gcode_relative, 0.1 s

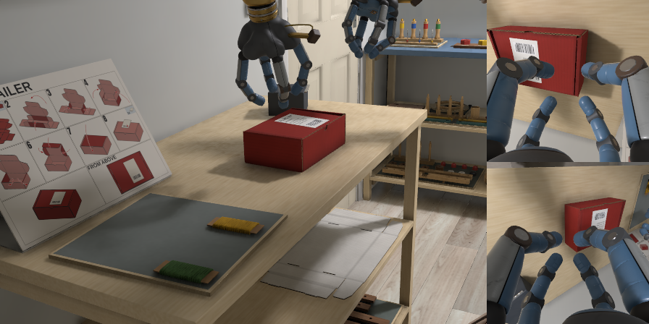R 462 -284 221, 3 57 -82, 73 55 41, 31, tips 0 -25 179, 25 0 179, 0 26 179, -25 0 179. L 525 96 183, 1 -30 -95, -68 70 -23, 60, tips 0 40 179, 40 0 179, 0 -40 179, -40 0 179. Base. Camera -83 1254 485, 49 -80 -33, -86 -51 -5

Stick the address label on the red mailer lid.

T2 G91 G1 X-6.2 Y21.2 Z5.6 A-2.7 B0.2 C-0.2 S59.9
